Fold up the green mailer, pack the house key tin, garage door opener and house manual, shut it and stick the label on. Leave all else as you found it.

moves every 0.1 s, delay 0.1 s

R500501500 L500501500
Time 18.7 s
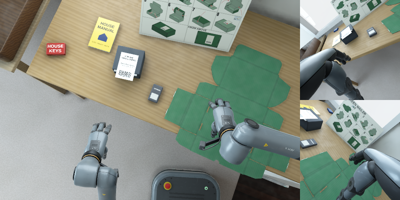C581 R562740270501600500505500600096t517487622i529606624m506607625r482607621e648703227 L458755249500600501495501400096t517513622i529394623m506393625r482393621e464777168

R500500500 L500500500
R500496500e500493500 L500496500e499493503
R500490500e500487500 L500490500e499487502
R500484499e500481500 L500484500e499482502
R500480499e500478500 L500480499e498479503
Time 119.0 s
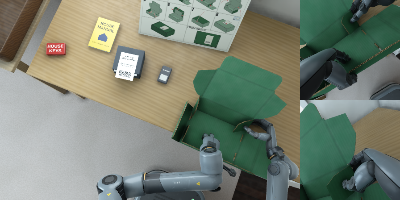C581 R606771269420538546557525578024t516525624i525566625m506564625r486565621e605734141 L562772238492593464465464414054t524463621i529394623m506391624r482393621e470729208

R492502512500497504500t501501499i500498499m500500499r500494500
R493502512501497504500t501505498i500496498m500500499
R493503511501498504500
R495502509500498503500t500506499i500495500m500498500r500498500
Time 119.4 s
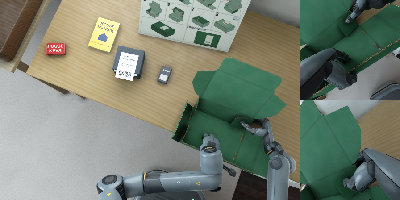C581 R601770273415532543551529581014t517530622i525561623m506561624r486558621e607733147 L562772238492593464465464414053t524462621i529394623m506391623r482393621e470729208

R497502506t500502500i500498501
Rt500502500i500499500r500498500
R500503502500500500500t500503499i500498499m500499499
Rt500505499i500498499m500498499
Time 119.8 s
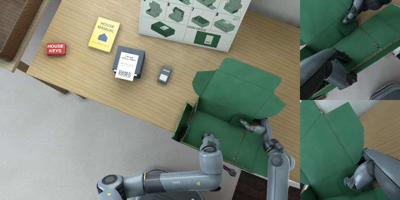C581 R600770274414530542550529581011t517532622i525559624m506559624r487556621e607733149 L562772238492593464465464414053t524462621i529394623m506390623r482393621e470729208

Rt500506498i500497499
Rt500508498i500497499
Rt501509498i500496499m500499500
Ri500495499m500499500
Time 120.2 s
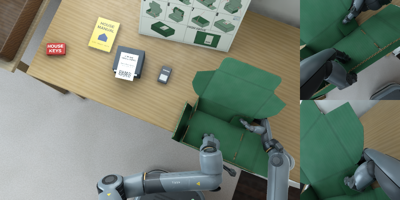C581 R600770274414530542550529582008t517533622i525559624m506557623r487556621e607733149 L562772238492593464465464414053t524461621i529394623m506390623r482393621e470729208

Rt501510497i500493498m500497499r500498500
Rt500508498i500495499m500498500
Rt500503499i500499499m500500501r500499500
Rt500499500i500501500m500502501r500502500
Rt500498500i500502500m500503500r500503500
Rt500498500i500502500m500504500r500504500
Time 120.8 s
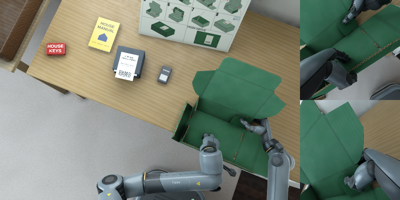C581 R600770274414530542550530582009t517532622i525559624m506556624r487555621e607733149 L562772238492593464465464414053t524461621i529394623m506390623r482393621e470729208

Rt500498500i500503500m500504500r500504500
Rt500494500i501507500m500508500r499508500
Rt500486501i501515501m500514501r499515500
Rt500478501i502522500m500517501r498519500
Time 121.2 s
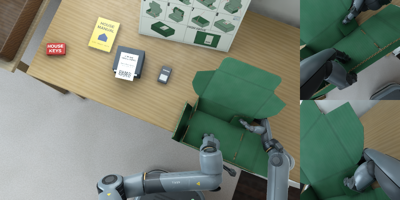C581 R600770274414530542550529582020t517527622i525565624m506564623r486562621e607733149 L562772238492593464465464414053t524461621i529394623m506390623r482393621e470729208

Rt500477500i502523499m500516501r499513500
Rt501481499i502517498r499511500
Ri501509499
R501503501t500499500i500496501
